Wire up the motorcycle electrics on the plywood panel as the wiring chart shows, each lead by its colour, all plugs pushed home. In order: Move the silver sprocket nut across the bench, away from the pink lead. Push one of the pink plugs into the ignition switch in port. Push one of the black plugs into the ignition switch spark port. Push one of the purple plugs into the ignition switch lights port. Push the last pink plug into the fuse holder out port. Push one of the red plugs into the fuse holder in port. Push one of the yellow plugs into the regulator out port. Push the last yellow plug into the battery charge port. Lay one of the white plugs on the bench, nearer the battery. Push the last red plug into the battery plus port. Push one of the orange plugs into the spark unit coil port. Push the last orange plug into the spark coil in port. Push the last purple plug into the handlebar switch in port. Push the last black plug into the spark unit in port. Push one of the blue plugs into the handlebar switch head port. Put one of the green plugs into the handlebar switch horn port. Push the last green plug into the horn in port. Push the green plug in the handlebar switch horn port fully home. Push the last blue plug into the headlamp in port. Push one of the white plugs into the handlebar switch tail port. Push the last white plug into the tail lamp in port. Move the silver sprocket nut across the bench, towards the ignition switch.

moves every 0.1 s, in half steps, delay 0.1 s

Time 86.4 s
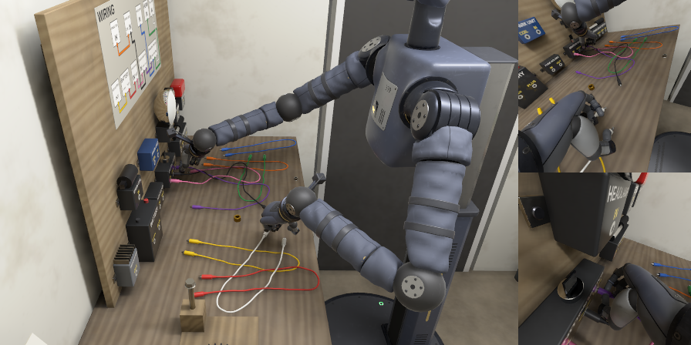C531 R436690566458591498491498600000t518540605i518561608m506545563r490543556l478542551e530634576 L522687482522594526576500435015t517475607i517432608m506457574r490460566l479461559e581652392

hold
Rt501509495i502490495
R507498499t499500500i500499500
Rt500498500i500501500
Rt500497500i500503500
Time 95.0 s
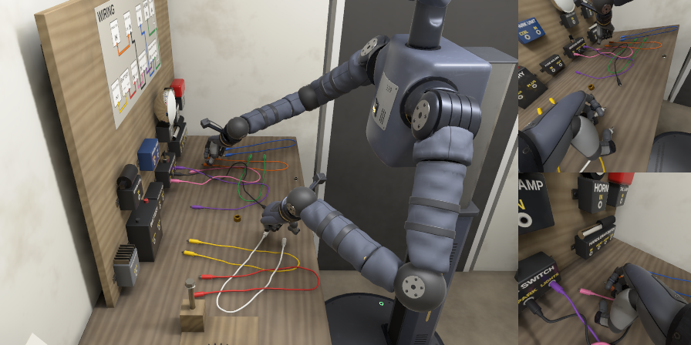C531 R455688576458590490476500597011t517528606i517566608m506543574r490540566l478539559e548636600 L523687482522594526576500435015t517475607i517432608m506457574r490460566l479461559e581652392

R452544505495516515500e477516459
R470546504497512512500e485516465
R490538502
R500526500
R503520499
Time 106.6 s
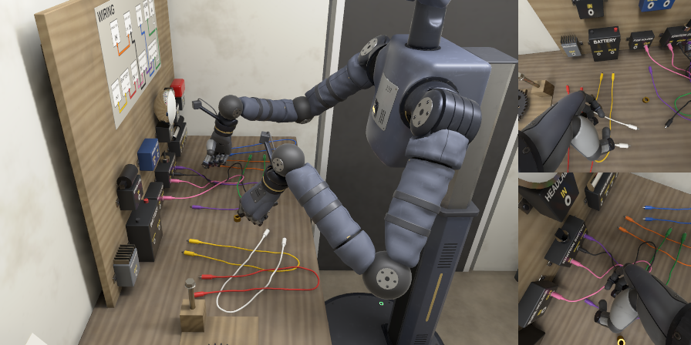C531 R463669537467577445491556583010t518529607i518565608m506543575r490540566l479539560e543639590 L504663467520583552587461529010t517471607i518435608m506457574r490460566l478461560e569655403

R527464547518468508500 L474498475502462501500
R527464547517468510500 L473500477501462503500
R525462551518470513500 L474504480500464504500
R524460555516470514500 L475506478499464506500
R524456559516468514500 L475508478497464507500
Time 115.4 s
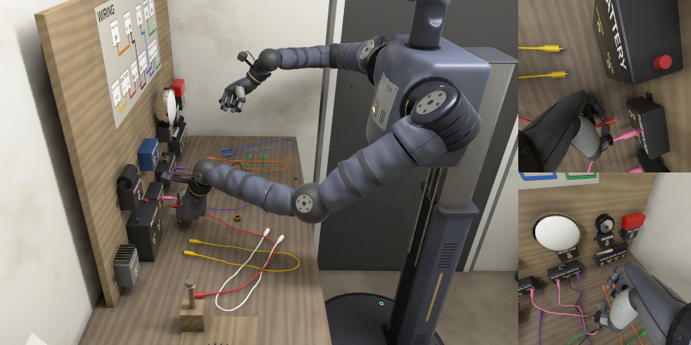C531 R479641578475584452429517568010t518529607i518565608m506543575r490540566l479539560e575605631 L443689509453546575500415553001t518465606i519444608m506455562r490457556l478458551e535641446

hold
L492502499
L483502499501500498500e483478508
L479500502499502497500e476470509
L479500502i501506496e478472510
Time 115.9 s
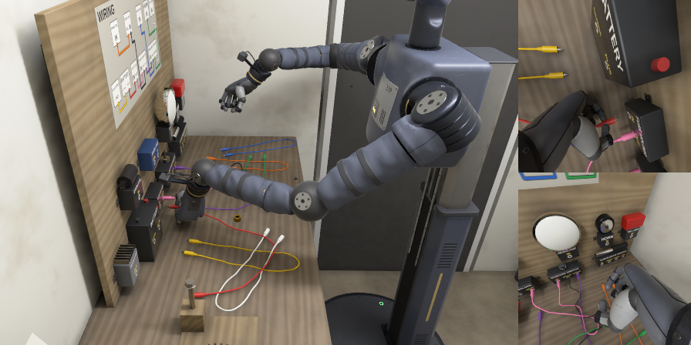C531 R479641578475584452429517568010t518529607i518565608m506543575r490540566l479539560e575605631 L441689509454547575500415552001t518465606i519444608m506455562r490457556l478458551e532637447

L483500499t500494498i501506497e484478511
L487498499e489482506
L492500499e489486504
L492500499t501494497e492488503
L494500499e492488503
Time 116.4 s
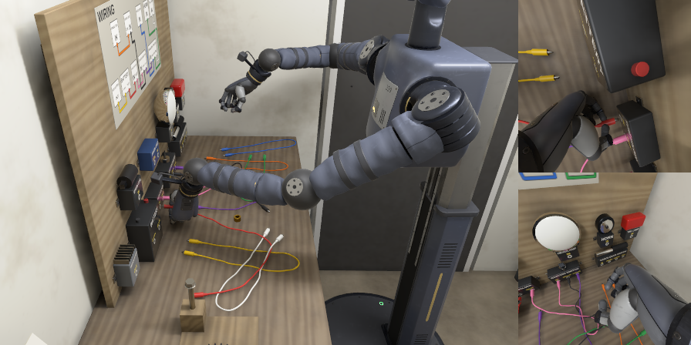C531 R479641578475584452429517568010t518529607i518565608m506543575r490540566l479539560e575605631 L437689509455547576500415553001t517465607i519444608m506455562r490457556l478458551e528633449

L496500500e490490502
L494498499e493490501
Li501507496e493490501
L496498500t501492496i501508495
L495498498t502491496i502509495
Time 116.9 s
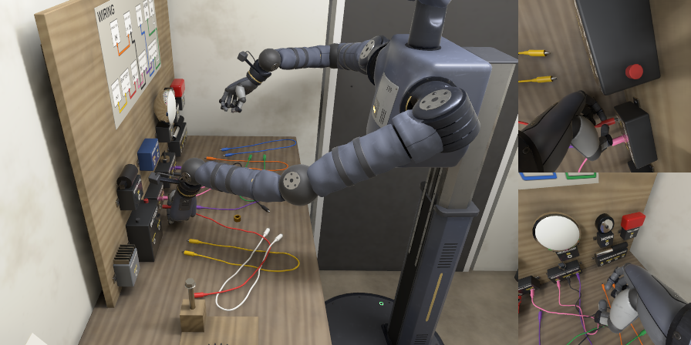C531 R479641578475584452429517568010t518529607i518565608m506543575r490540566l479539560e575605631 L436689509455547575499415553001t517465606i519444608m506455562r490457556l478458551e527630449

Lt502490495i502510494
Lt502489494i502511493
Lt502488494i502512493
hold
hold
L497498501t503482490i504517489m500500501e495494498
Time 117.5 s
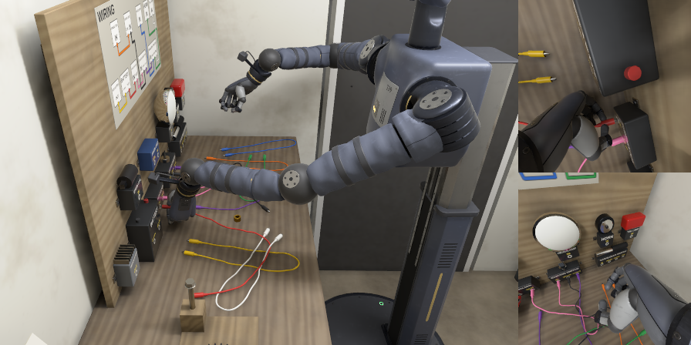C531 R479641578475584452429517568010t518529607i518565608m506543575r490540566l479539560e575605631 L436689509455547575499415553001t516465606i518444608m506455562r490457556l478458551e527630449

L495496502t504480487i505519486e492488499
L491496500t504479487e489486506
L486496498i505520485e488482512
L481496498500500500500m500500499e489478519
L477494498e491474525
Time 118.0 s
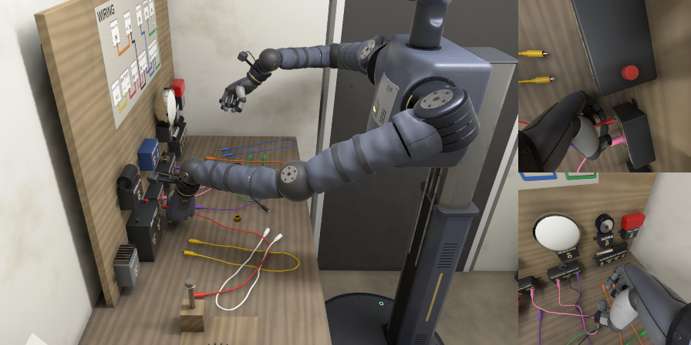C531 R480641578475584452429517568010t518529607i518565608m506543575r490540566l479539560e575605631 L435689509455548575499415553000t515464606i518444609m506455563r490457556l478458551e525627450

L477494498e490474526
L477496498e492474527
L479494497e492478523
L480494495e493482515
L484494497e496490500
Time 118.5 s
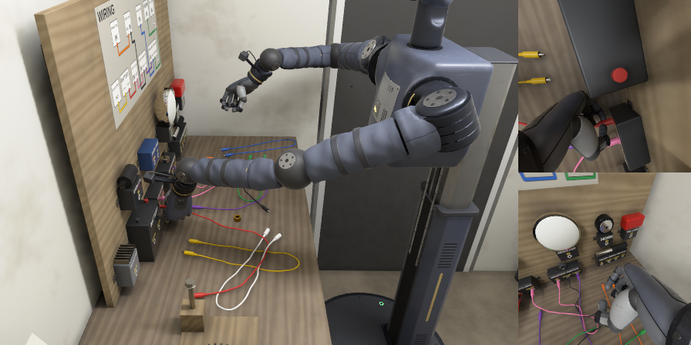C531 R480641578475584452429517568010t518529607i518565608m506543575r490540566l479539560e575605631 L433689509455548575498415553000t514464605i518444609m507455562r490457556l478458551e523623454

L491496496e498500486
L499496497e499502478
L505498498e497502477
L505498498e497502481
L507498499e498500486
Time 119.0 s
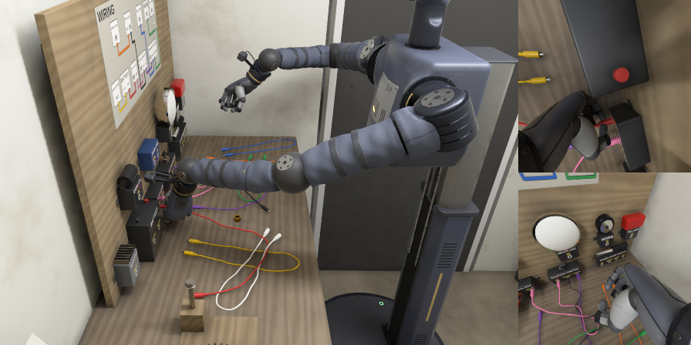C531 R479641578475584452429517568010t518529607i518565608m506543575r490540566l479539560e575605631 L434689509455548575499415553000t515464606i518444609m507455562r490457556l478458551e523624449

hold
hold
hold
Lt504482489i504518487m500500501r500500501
Lt503491496i502508493m500501505r500501504l500501501
Lt502502500i500496498m500503508r500502508l500501505
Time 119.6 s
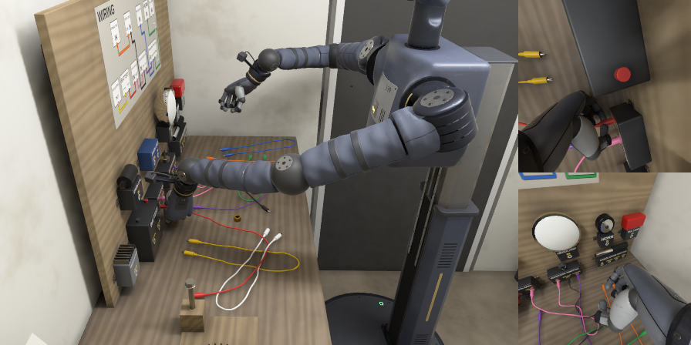C531 R479641578475584452429517568010t518529607i518565608m506543575r490540566l479539560e575605631 L434689509455548575499415553000t516464606i518444609m507455562r490457556l478458551e523624448

L504500500t502507501i499491499m500501507r500501506l501502505
Lt501508501i499491500m500500507r500500502
Lr500500502l500500502
Lt500502500i500499500l500500502
Lr500500502
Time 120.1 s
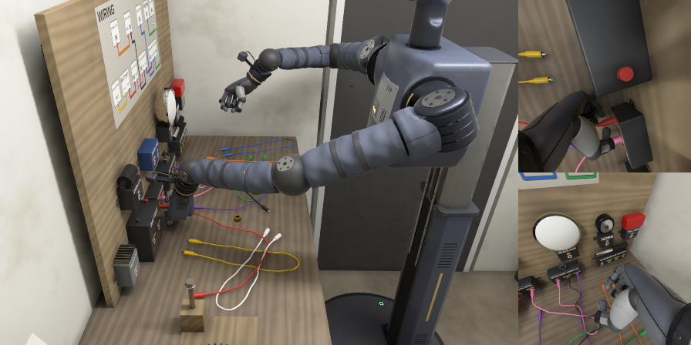C531 R479641578475584452429517568010t518529607i518565608m506543575r490540566l479539560e575605631 L434689509455548575499415553012t517472607i518434608m507457574r490459564l478460557e523624448

Lt500499500i500501500l500500502
Lr500501501
hold
Ll501501501
L504496495
L513492486
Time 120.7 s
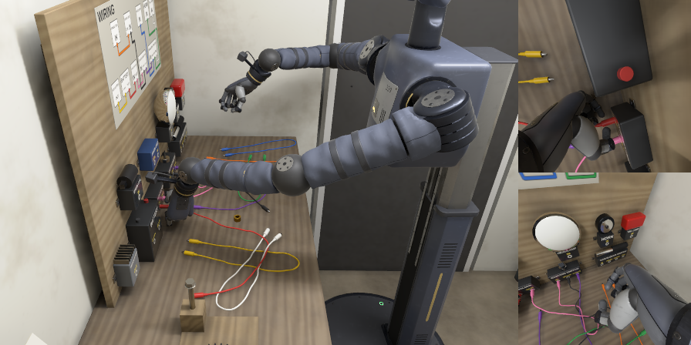C531 R479641578475584452429517568010t518529607i518565608m506543575r490540566l479539560e575605631 L435689509455548575499415553010t518471607i518435608m507457574r490460566l479461560e523624447

L524486480e497504437
L538480480e501502424
L549472478494502499500
L557468480480504500500
L555468481471506502500
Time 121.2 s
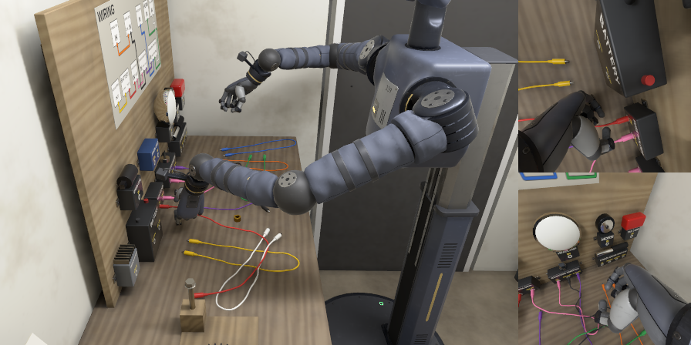C531 R479641578475584452429517568010t518529607i518565608m506543575r490540566l479539560e575605631 L446683503455553572500419559010t518471607i518435608m507457574r490460566l479461560e523624429

L547476479468508503500
L536480474465508504500
L528484471465508504500
L524486471465508504500e496490498
L522490470467508505500e500500500
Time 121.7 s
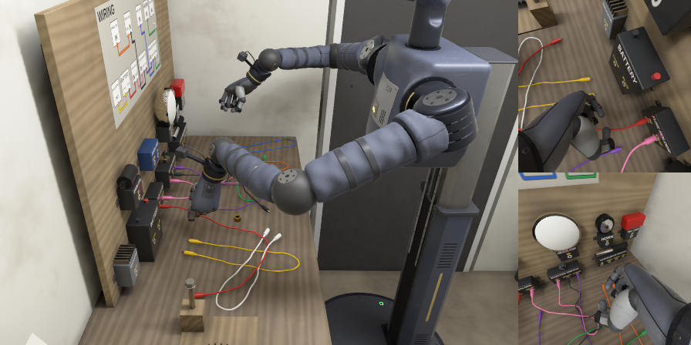C531 R479641578475584452429517568010t518529607i518565608m506543575r490540566l479539560e575605631 L456678495458572555507442581010t518471607i518435608m507457574r490460566l479461560e522620424

L521492472466508507500e504510502
L518494469466508507500e505514502
L517494468466508507500e504508502
L515496467467508509500
L516500465467508509500
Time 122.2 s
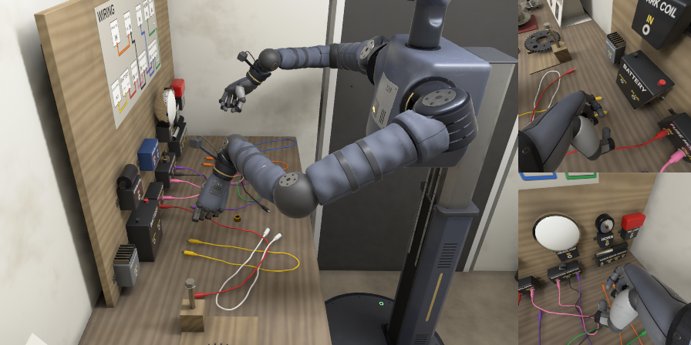C531 R479641578475584452429517568010t518529607i518565608m506543575r490540566l479539560e575605631 L461677486456583534518471594010t518471607i518435608m507457574r490460566l479461560e523621424

L513502462467508509500
L511506457469508510500
L511512450471508511500
L510522448479506508500e504496476
L510534449490502502500
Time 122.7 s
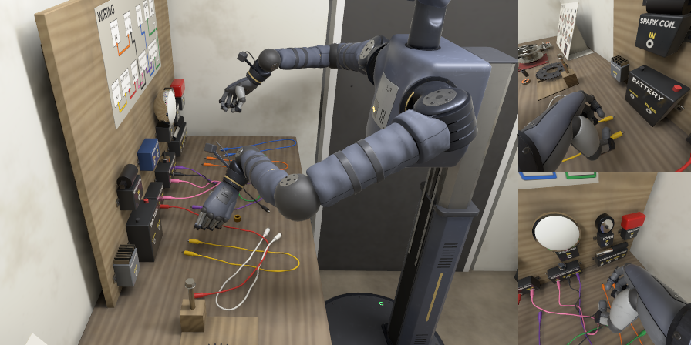C531 R479641578475584452429517568010t518529607i518565608m506543575r490540566l479539560e575605631 L465680473450586514526499597010t518471607i518435608m507457574r490460566l479461560e524620419

L505538460
L503536479e519530487
L501522492e518530495
L502510496
hold
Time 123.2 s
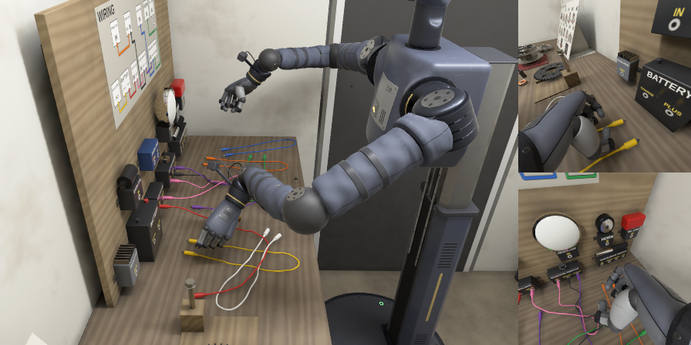C531 R479641578475584452429517568010t518529607i518565608m506543575r490540566l479539560e575605631 L465687467450586513526500597010t518471607i518435608m507457574r490460566l479461560e527625416

hold
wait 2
L486502498
L471510496
L467530496
L469548497e512532523
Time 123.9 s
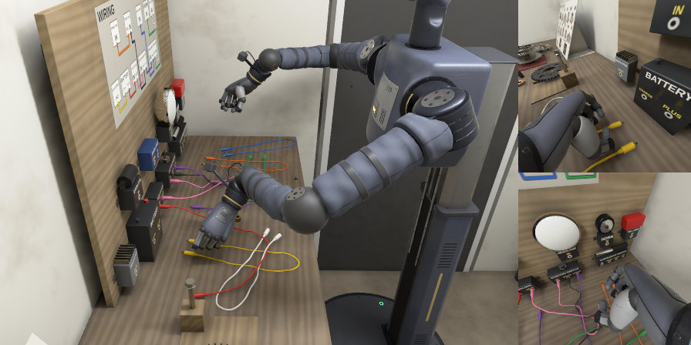C531 R479641578475584452429517568010t518529607i518565608m506543575r490540566l479539560e575605631 L461689466450586513526500597010t518471607i518435608m507457574r490460566l479461560e527626418

L481544498e516534518
L496534498e510520511
L500524500
L503520499
L502514501
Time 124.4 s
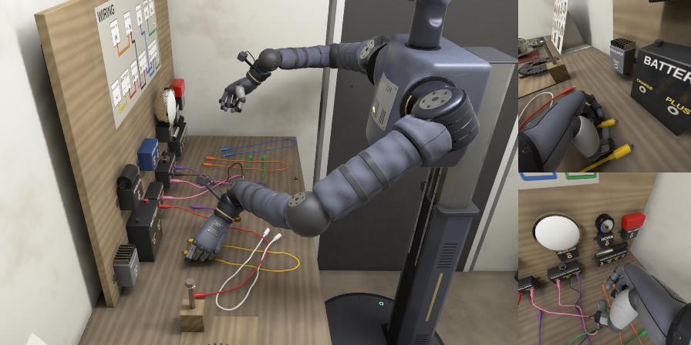C531 R479641578475584452429517568010t518529607i518565608m506543575r490540566l479539560e575605631 L458699466450586513526500597010t518471607i518435608m507457574r490460566l479461560e530632422

L500510500
Lt500501500
hold
hold
Lt499496501i500504501
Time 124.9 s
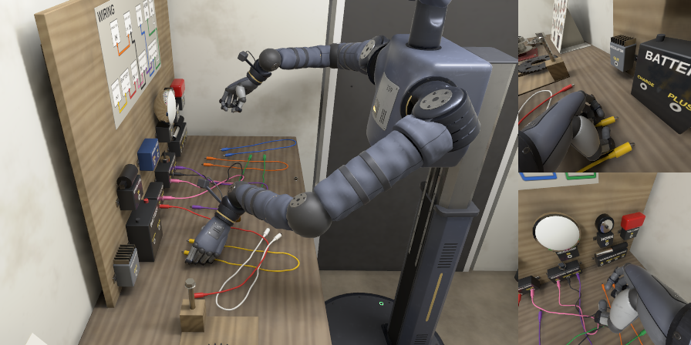C531 R479641578475584452429517568010t518529607i518565608m506543575r490540566l479539560e575605631 L458700466450586514526500597010t518471606i518435607m507457574r490460566l479461560e530632422

hold
Li500505500
Lt500497500i501505500
Li501505500
Li500505500
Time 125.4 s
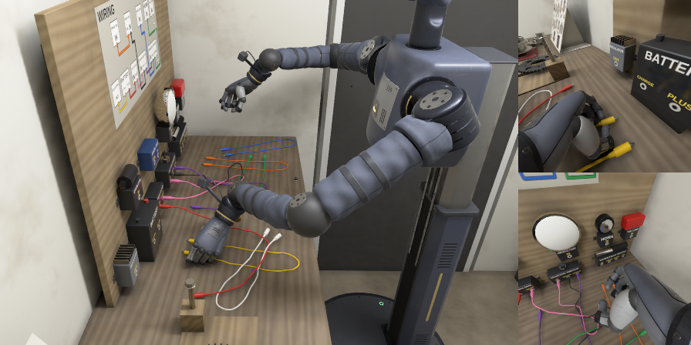C531 R479641578475584452429517568010t518529607i518565608m506543575r490540566l479539560e575605631 L458700466450586514526500597003t518467606i519441608m507457574r490460566l479461560e530632422

Lt499500499i500502499
Lt500495497i501506497m500500498r500499498l500500498
Lt501490495i502510495m500500497r500500497
Lt501488495i502510495m500500497r500500497l501500497
Li502510495m500500497r500500497
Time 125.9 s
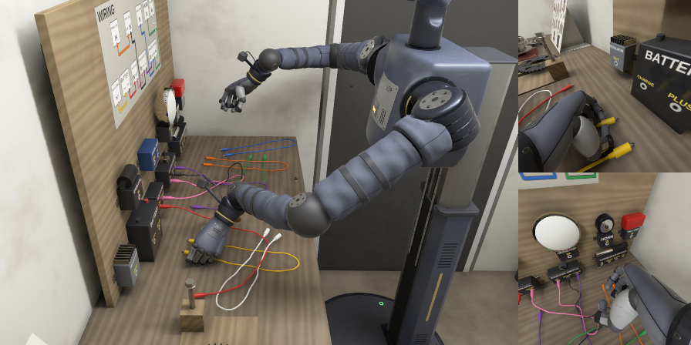C531 R479641578475584452429517568010t518529607i518565608m506543575r490540566l479539560e575605631 L458700466450586513526500597000t518466605i519444607m507457572r490460564l479461558e530632422

Lm500500497r500500497l501499497
Li501511494m500500497r500500497
Lm500500497r500500497l500500498
L500502500m500500497r500499497l500500498
L500496500
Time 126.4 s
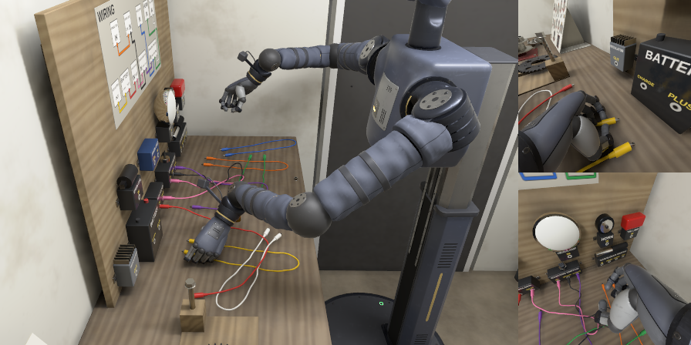C531 R479641578475584452429517568010t518529607i518565608m506543575r490540566l479539560e575605631 L458700466450586514526500597000t519465606i521444608m507457567r490460560l479460554e530632422

L500488500m500500497r500499498l500499498
L500480500t501491495i500509494
L500474500t500494497i499506497m500499498r499499498
L501470498t500495497i499505497l500499499
L501476498m500499499r500499499
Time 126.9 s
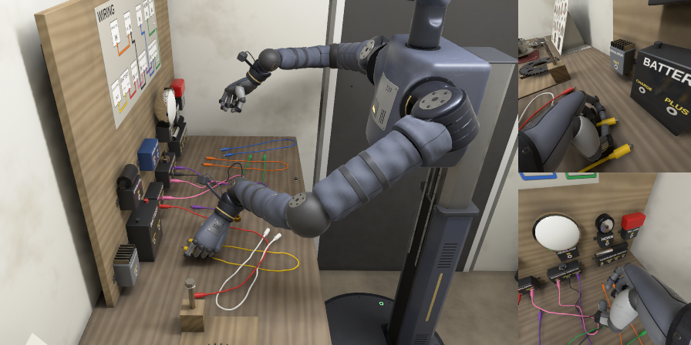C531 R479641578475584452429517568010t518529607i518565608m506543575r490540566l479539560e575605631 L458696466450586513526500597000t518465606i520444608m507456563r490458556l478459551e529631420

Lr500498500
hold
hold
L500474496504496500500e494486489
L499456482508492497500e494476473
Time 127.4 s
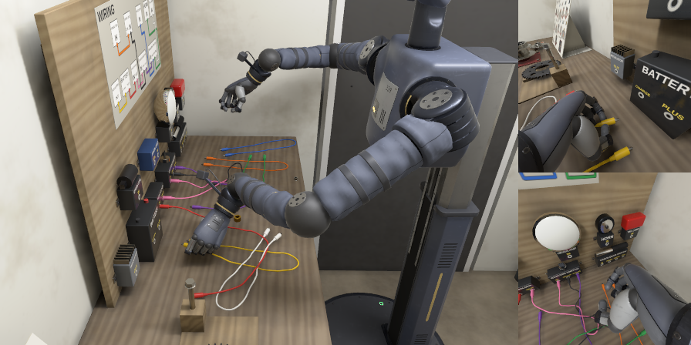C531 R479641578475584452429517568010t518529607i518565608m506543575r490540566l479539560e575605631 L458694466450586513526500597001t518465606i519444608m507455563r490457556l478459551e529630419

L496468446514486493500e506480448
L495494408521482492500t500495498e521488428
L487504391524478491500e530490424
L479508396523478493500e528490438
L464510425520484496500e511492470
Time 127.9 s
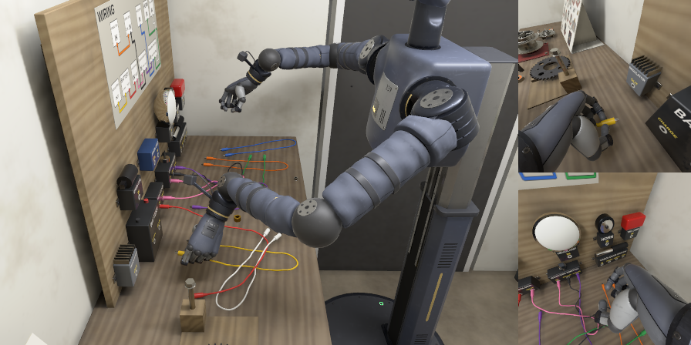C531 R479641577475584452429517568010t518529607i518565608m506543575r490540566l479539560e575605631 L456688446453586521509481598001t517466606i519444608m507455562r490457556l478459551e534625402

L451508458514488498500
L450504484508492497500
L460504497t501493497i501506497
L471502500t501492496i501507496
L483500499t501493497i501506497
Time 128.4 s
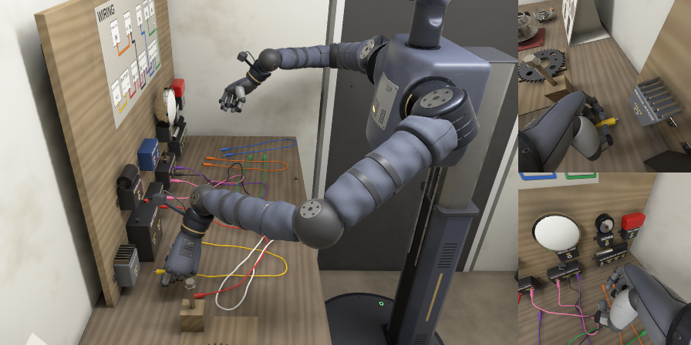C531 R479641578475584452429517568010t518529607i518565608m506543575r490540566l479539560e575605631 L445690438453585525500472596001t517465606i519444608m507455562r490457556l478459551e531624406

L492500499t500495498i500505498
hold
hold
Lt501495497i501505497
hold
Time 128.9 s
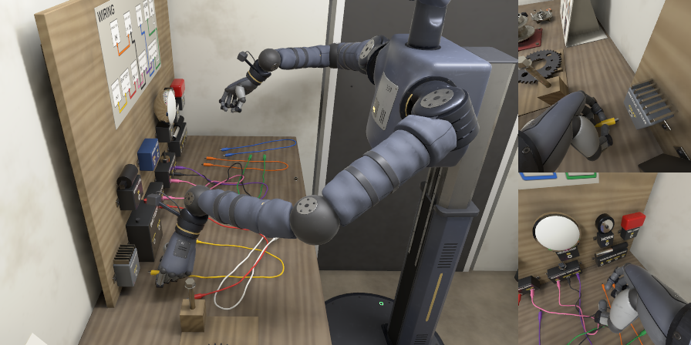C531 R479641578475584452429517568010t518529607i518565608m506543575r490540566l479539560e575605631 L443690438453585525501472596001t517465606i519444608m507455562r490457556l478459551e530624407

hold
hold
L492498499500496500500
L483498499500490500500
L478498501500490500500
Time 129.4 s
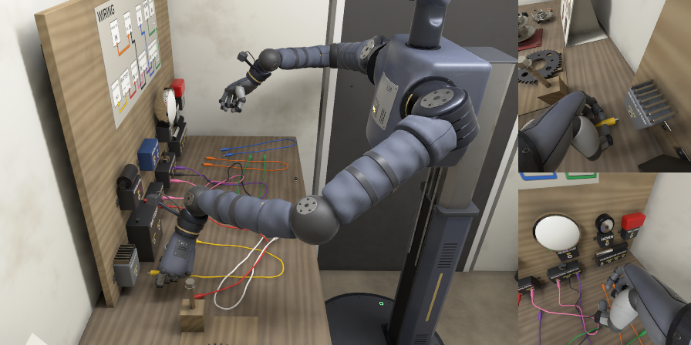C531 R479641578475584452429517568010t518529607i518565608m506543575r490540566l479539560e575605631 L442690438452585524498472596001t518465606i519444608m507455562r490457556l478459551e529624409

L480500500501490498500
L485500500
L488498501500498500500
L489498500
L491500500
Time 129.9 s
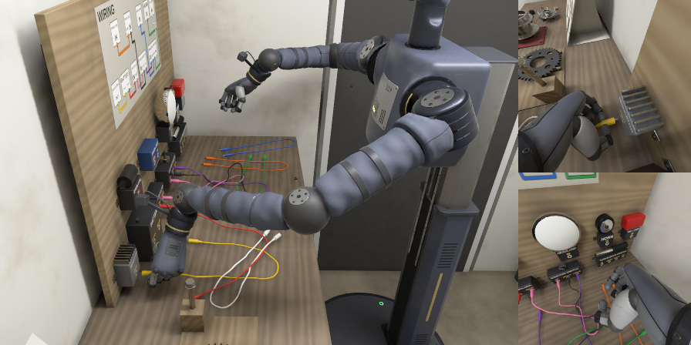C531 R479641578475584452429517568010t518529607i518565608m506543575r490540566l479539560e575605631 L437690438452585521493472596001t518465606i519444608m507455562r490457556l478459551e527624415

L494500499
L496500500
L496500500
L494500499t500495497
Lt500494497i501507496
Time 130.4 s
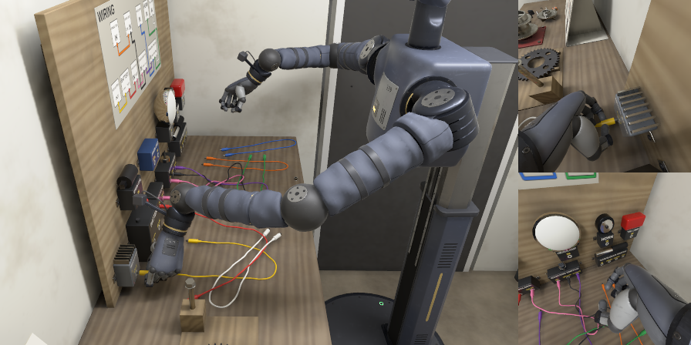C531 R479641578475584452429517568010t518529607i518565608m506543575r490540566l479539560e575605631 L436690438452585521493472596001t517465606i519444608m507455562r490457556l478459551e526623416

L496500500t501492496i502508495
Lt501491496i502509495
Lt502490495i502510494
Lt502489494i502511493
hold
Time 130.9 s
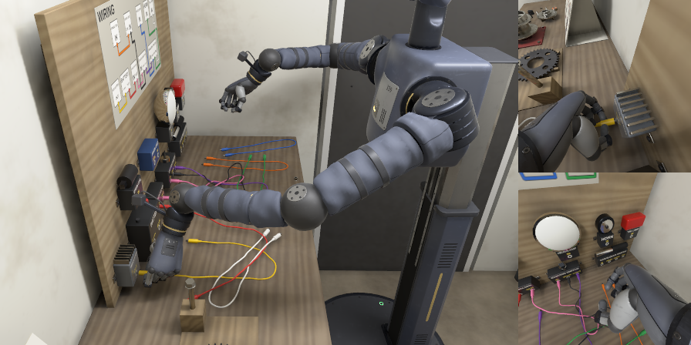C531 R479641578475584452429517568010t518529607i518565608m506543575r490540566l479539560e575605631 L435690437451585521493472596001t516465606i519444608m507455562r490457556l478459551e526623417

hold
L497500501t503484491i504516490
L495500502t503481489i504518488
L488498501t503480488i504519487
L484498502
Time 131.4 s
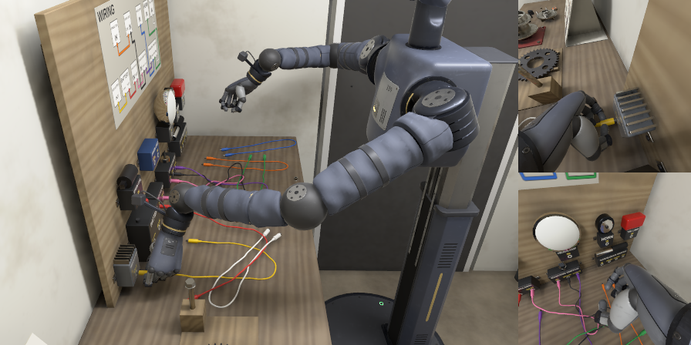C531 R479641578475584452429517568010t518529607i518565608m506543575r490540566l479539560e575605631 L435690438452585521492472596000t516465606i519444608m507455562r490457556l478459551e526623417

L482496501
L479496502
L477496503
L475498502
L475498502
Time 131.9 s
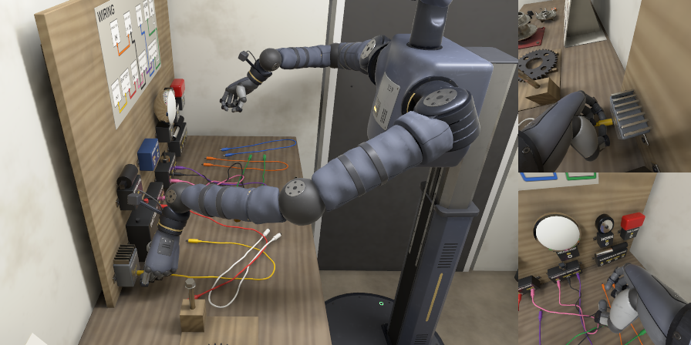C531 R480641578475584452428517568010t518529607i518565608m506543575r490540566l479539560e575605630 L432690438452585521492472596000t513464605i519444608m507455562r490457556l478459551e524623421

hold
L488496501
L494498499
L500500500
L506500501
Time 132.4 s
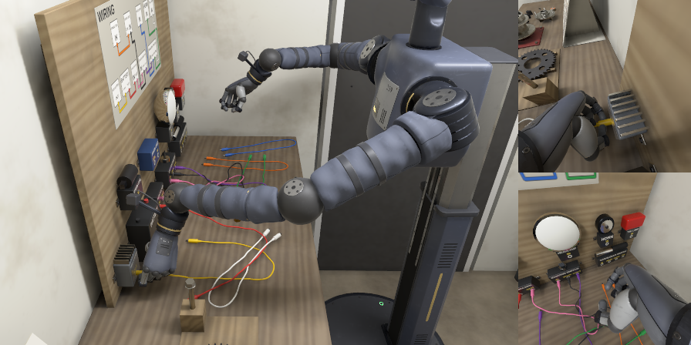C531 R479641578475584452429517568010t518529607i518565608m506543575r490540566l479539560e575605631 L432690438451585521492472596000t513464605i519444608m507455562r490457556l478459551e525623420

L508500501
L508500501t506482490i504518488
Lt505482489i504519487e499494493
Lt505480488i504519486
hold
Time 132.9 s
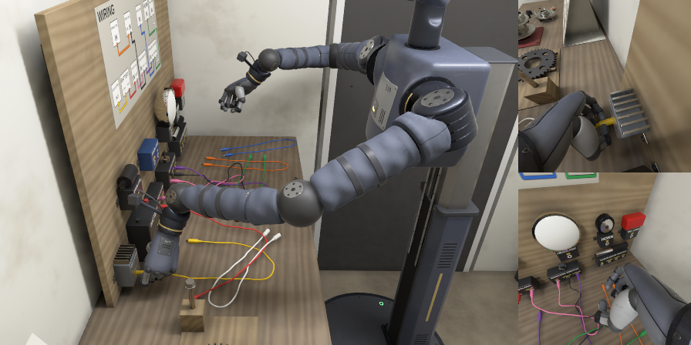C531 R479641578475584452429517568010t518529607i518565608m506543575r490540566l479539560e575605631 L433690438452585521493472596000t515464606i519444608m507455562r490457556l478459551e525623419

hold
Lt502489495i502511494
Lt499500500i500501500
Lt500502500i499499500
Lt500503500i499497499
